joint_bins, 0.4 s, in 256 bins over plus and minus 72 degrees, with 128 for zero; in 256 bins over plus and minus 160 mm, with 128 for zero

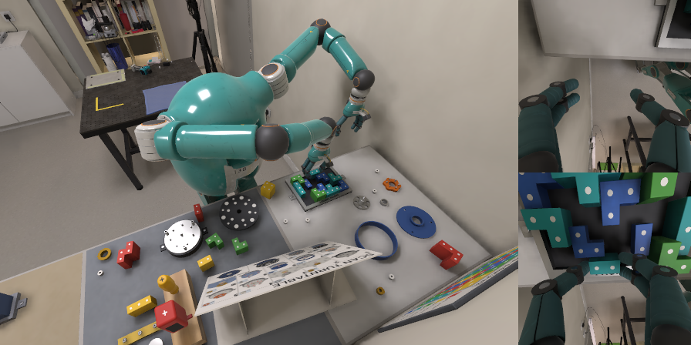R joints 119 -6 -96 72 -71 66 27, 294 231 38, 1 -1 -100, -35 -94 0, 39, tips 0 -28 145, 12 27 146, -12 28 146. L joints 106 122 -107 127 -82 75 -88, 277 461 115, 0 0 -100, -35 -94 0, 74, tips 0 46 146, 12 -45 147, -12 -45 147. Torso joints 475. Base. Camera 597 -366 787, -47 44 -76, 69 72 -2

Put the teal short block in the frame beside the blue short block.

129 129 129 129 128 129 127 91 128 119 130 128 136 129 128 136 129 128 128 128 128 128 128 128 150 128 128 128 128 128 128 128 128 128 128 128 128 128
